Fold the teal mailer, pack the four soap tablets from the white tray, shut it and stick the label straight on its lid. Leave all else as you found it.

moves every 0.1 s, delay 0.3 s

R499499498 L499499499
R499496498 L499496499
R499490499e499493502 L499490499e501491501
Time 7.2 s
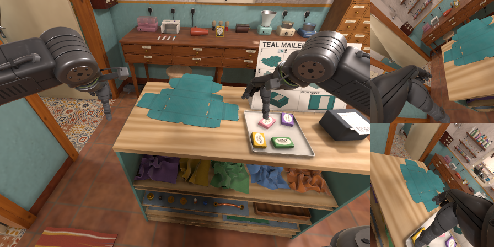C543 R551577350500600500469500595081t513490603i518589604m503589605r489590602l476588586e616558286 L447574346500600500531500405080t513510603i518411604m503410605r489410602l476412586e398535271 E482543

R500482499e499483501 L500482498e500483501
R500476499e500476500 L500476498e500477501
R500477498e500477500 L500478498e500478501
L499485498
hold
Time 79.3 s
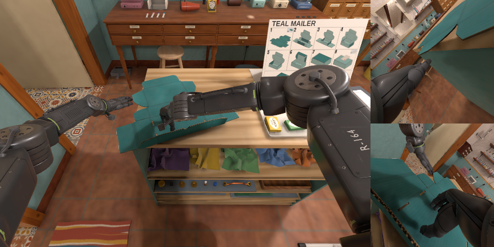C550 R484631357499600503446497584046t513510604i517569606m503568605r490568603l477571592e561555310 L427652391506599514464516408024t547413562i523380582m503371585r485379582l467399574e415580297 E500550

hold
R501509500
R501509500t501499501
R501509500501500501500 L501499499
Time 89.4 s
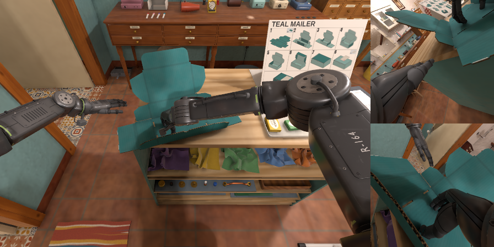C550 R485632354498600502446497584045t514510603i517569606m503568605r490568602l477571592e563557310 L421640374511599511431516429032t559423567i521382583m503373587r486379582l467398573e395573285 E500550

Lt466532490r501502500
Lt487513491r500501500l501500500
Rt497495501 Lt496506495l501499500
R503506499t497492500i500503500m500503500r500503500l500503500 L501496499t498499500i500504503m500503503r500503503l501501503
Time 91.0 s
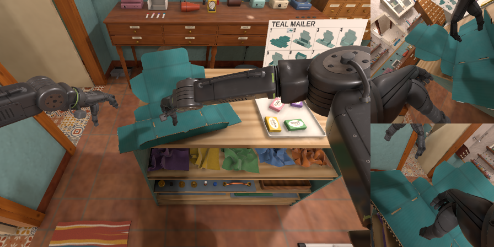C550 R487615354498600503446496584052t512507605i517571606m503572605r490572602l476574592e568545309 L433610353504600507454508412078t513513602i518422605m504422605r489421602l477419590e379551269 E500550

R545497490496497498500 L584503486494477501500t500494501i500504500e555497566
R545497489496497497500 L584503485494477501500t501479500i500512500m500507500e568491567
R545497488495497497500 L585504485494477501500t500496500i500500501m500501500l500498499e579478564
R543497489496498497500 L580504485495478501500t500486499i500504500m500503500e589467556
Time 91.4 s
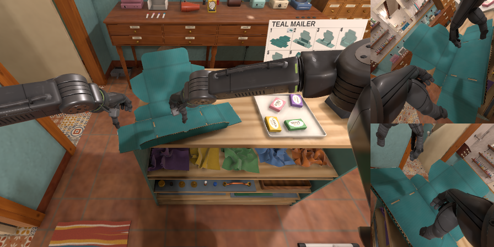C550 R497611352500600500445500584052t512507605i517571606m503572605r490572602l476574592e576540307 L453605345501600501477502403059t513500604i518428605m504427605r489427602l477428593e386548279 E500550

R532500491 L559509489496483501500t499506500i500494500m500497500l500497499e574469539
R519504494498499498500 L534513493t500506500e551477522
L513512496e526487509
L502508498l499497499
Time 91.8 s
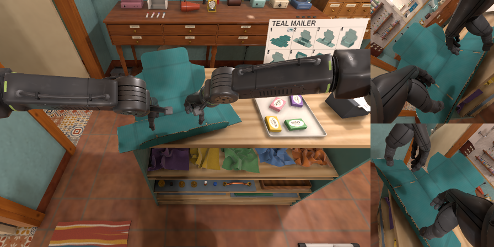C550 R508610349502600497443504582052t512507605i517571606m503572605r490572602l476574592e587538302 L475606341501600495498495400044t513488605i518433606m504431605r489428602l477429593e407542299 E500550

R499501499 Ll499498499
hold
Ll499497499
hold
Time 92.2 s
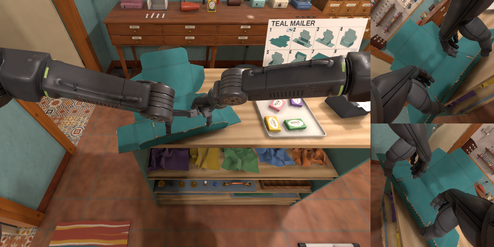C550 R515611347504600494442507581052t512507605i517571606m503572605r490572602l476574592e589538300 L487610339501600493510493401051t513493605i518429606m504429605r489428602l478428593e419537304 E500550

hold
hold
R498499499
L499500499
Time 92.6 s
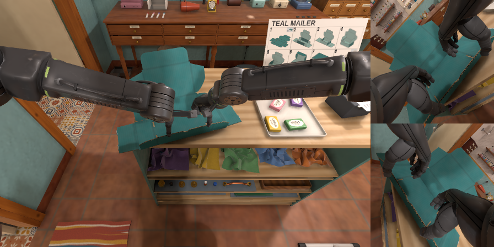C550 R515611348504600494442507581052t512507605i517571606m503572605r490572602l476574592e590538300 L487610339501600493509493401052t513493605i518429606m504429605r489428602l477429593e419536304 E500550

hold
R499500500
hold
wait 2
R500510498 L500510499
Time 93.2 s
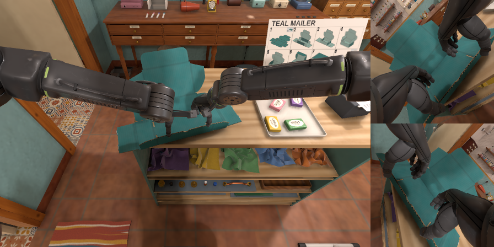C550 R514611348504600494442507581052t512507605i517571606m503572605r490572602l476574592e589538300 L487611339501600493509493401052t513493605i518429606m504429605r489428602l477429593e419536304 E500550

R500521498 L500521499
R500531499 L500531499
R500534499 L499534499
R500526499 L499526499
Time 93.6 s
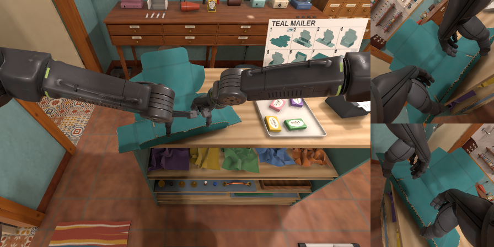C550 R514612348504600494442507581052t512507605i517571606m503572605r490572602l476574592e589538300 L487612339501600493509493401052t513493605i518429606m504429605r489428602l477429593e419537304 E500550

Le505508503
hold
hold
hold
